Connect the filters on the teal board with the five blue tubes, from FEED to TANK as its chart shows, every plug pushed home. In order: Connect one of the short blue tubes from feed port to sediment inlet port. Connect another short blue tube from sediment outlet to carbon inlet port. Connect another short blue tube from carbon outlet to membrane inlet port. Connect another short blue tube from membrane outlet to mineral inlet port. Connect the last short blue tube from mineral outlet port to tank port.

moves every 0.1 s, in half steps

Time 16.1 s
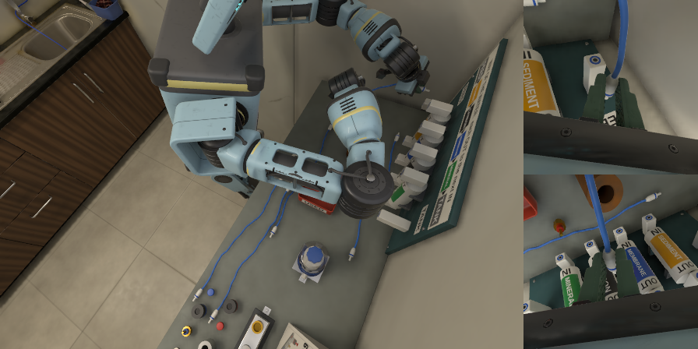C563 R565681376548588497550475583013e534628299 L617681414561577519544447573013e540634467

B506502504
hold
hold
hold
hold
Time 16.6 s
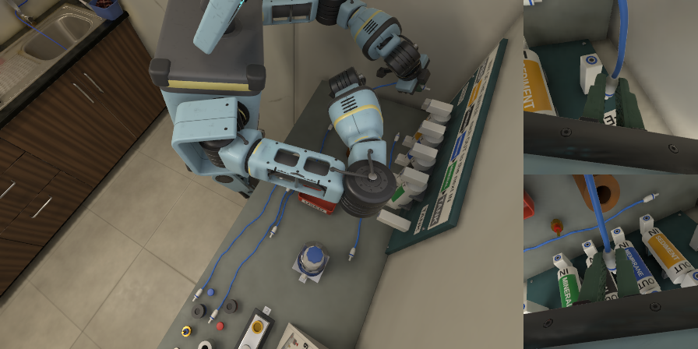C563 R565681376548587498550475583013e536628300 L617680414561577519543447573013e541634468

hold
hold
hold
R499514502 L498516499
R501530503 L495536497
R499544506 L490556493
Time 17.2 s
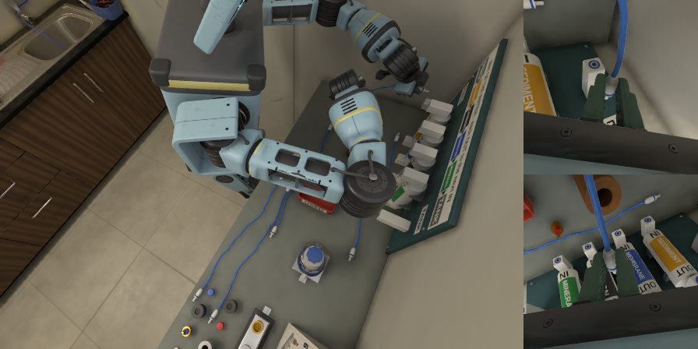C563 R565684376548588498550475583013e537630300 L616684414561577520543447573013e540636467

R496546507500498500500 L488562489
R495546504 L493568501
R497540501 L499568515
R501530498 L507554517
R505520496e499502497 L511534506e498510490
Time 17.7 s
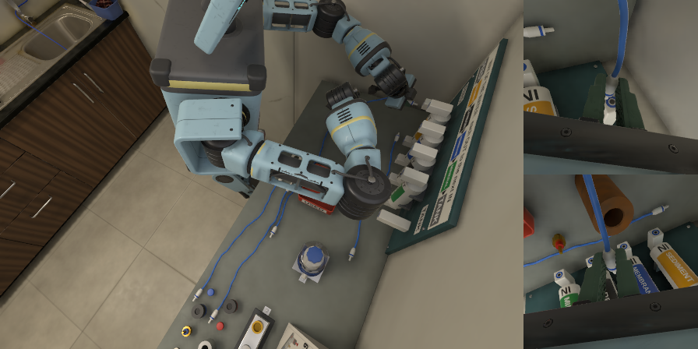C563 R564695377548588498549475583013e537637301 L616701415561577520543447573013e539645467

L505514498
R501502498 L501504498
hold
hold
hold
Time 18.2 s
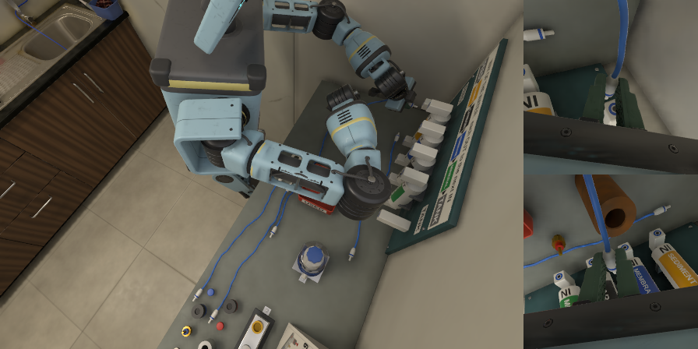C563 R565696377548588498549475583013e537636301 L616703415561577520543447573013e539646466

L507490504501500503500
L512480506
L512478506
L509486505
L508492502
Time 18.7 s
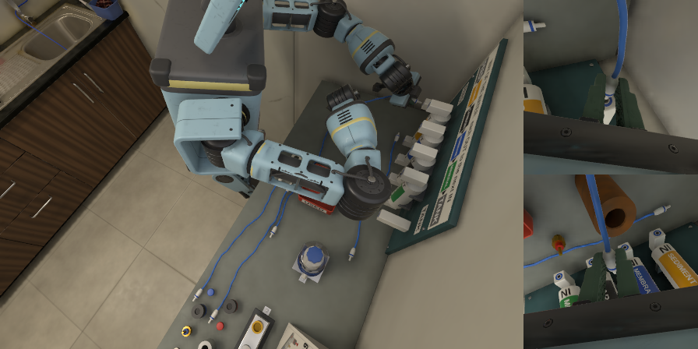C563 R565696377548588498549475583013e537636301 L619699416560577520544447573013e539644466

hold
L506500497
L510500494
L512500490
L511500492
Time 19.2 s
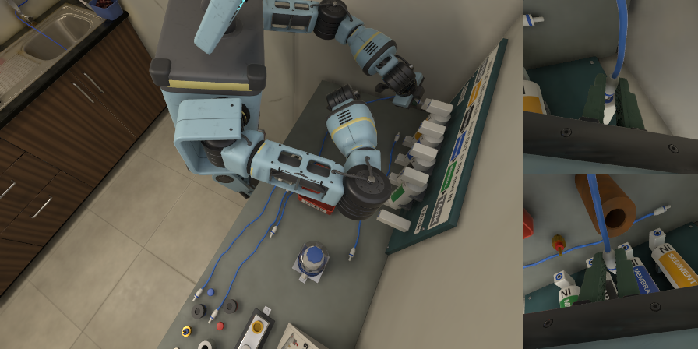C563 R565696377548588498549475583013e537636301 L621699415560578520544447573013e540644463

L509498496
hold
L506498497
hold
L507498495
L514498491
L518498487
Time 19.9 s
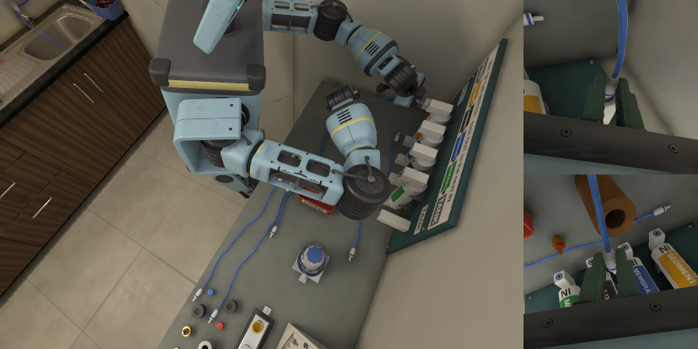C563 R564696377548587498549475583013e537636301 L622699415559578521544447573013e540644461

L520496483
L521496482499502497500
L524496479
L528496476
hold
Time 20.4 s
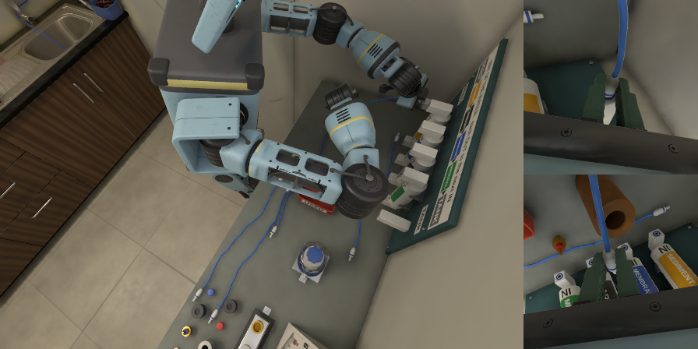C563 R564696377549587498549475583013e537636301 L623699414557579523543447573013e539644455

L524496481
L513496489
L507498495
L501498498
L496498503
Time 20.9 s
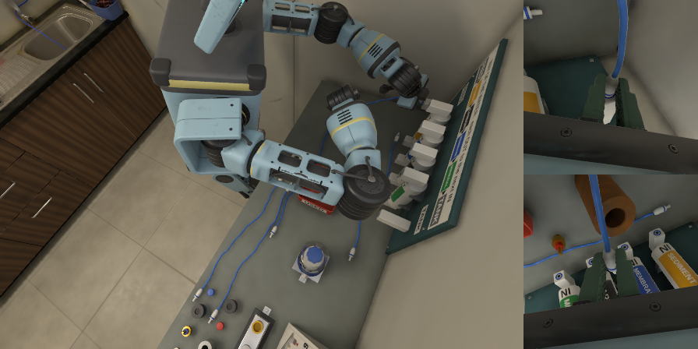C563 R565696377548588498549475583013e537636301 L624699414559578521544447573013e540644458

L496498503
hold
hold
L497498501
hold
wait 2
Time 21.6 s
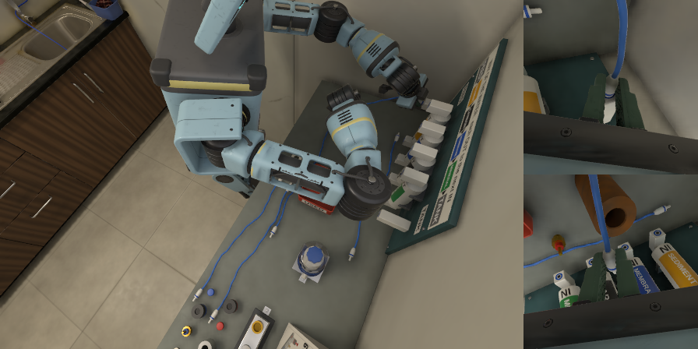C563 R565696377548588498549475583013e537636301 L624699414560577520544447573013e540644460

L496498503500500500513
hold
hold
L500502500
L500500500
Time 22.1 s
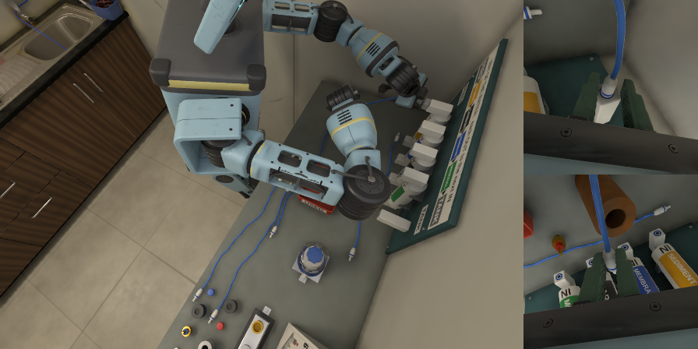C563 R565696377548588498549475583013e537636301 L623699414560577520544447573026e540644460

R502500510 L492484498
R506500523 L480460499500498500500
R524502546 L480436499
R548506563 L488422501
R570512561e519504564 L500418504
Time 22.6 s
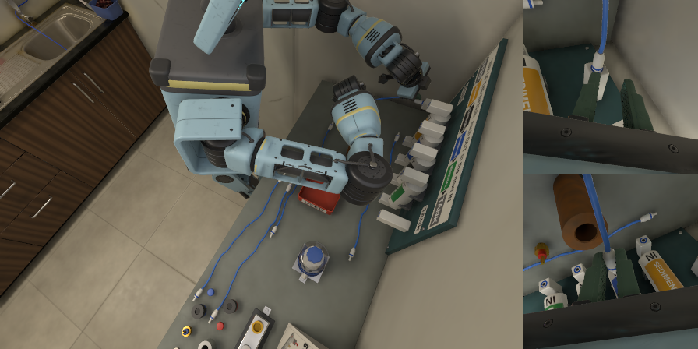C563 R572698388548588498549475583013e540638310 L620685414560577520543447573026e540638464

R584518546502498501500e513504554 L509420509
R590530531e508512545 L508422506
R588542521e505522543 L501424503
R578558515e500532543 L488434498
R569568515e498538546 L474442493
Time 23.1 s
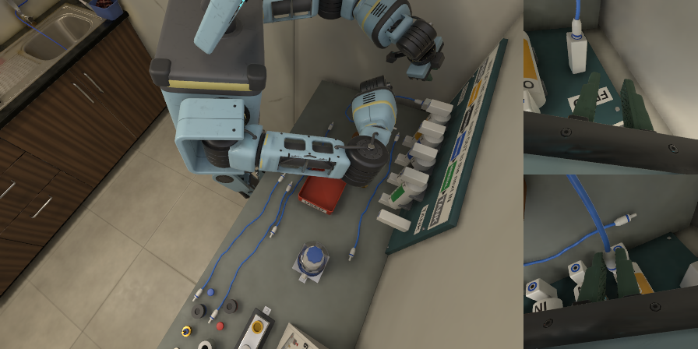C563 R594709395547588499549475583013e542642324 L619665414560577520544447573026e541628466

R555576515e495542549 L462456487501500498500
R539578516500500500500e493544548 L454472485
R528560512e491534538 L458472485
R517542506e494524524 L467478490
R510520503 L480482494
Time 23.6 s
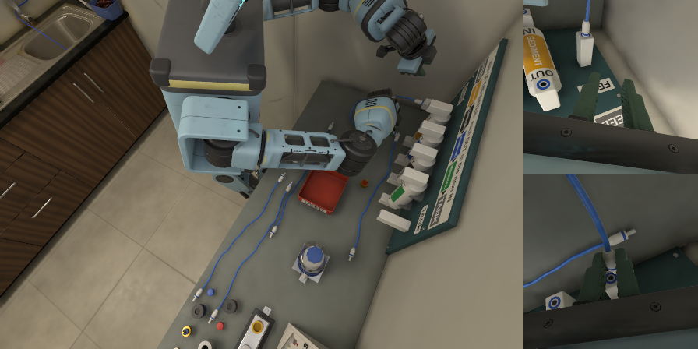C563 R602725399547588499549475583013e540651335 L609657411561577520543447573026e541623468

hold
hold
hold
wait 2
R501500498 L501500498
R502500496 L502500496
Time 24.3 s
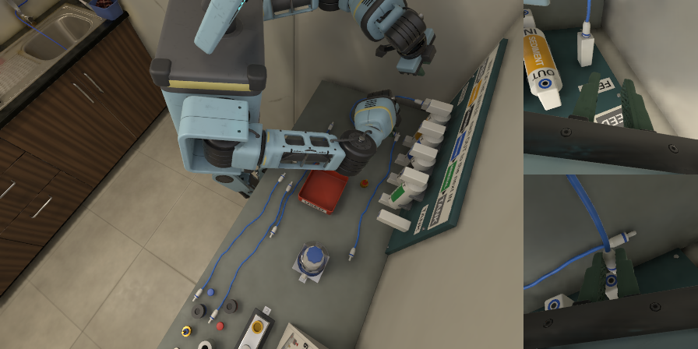C563 R603725399547588499549475583013e540652335 L608657411560577520543447573026e541623468

hold
hold
hold
R503500490502500501500
R506502480
R510504480
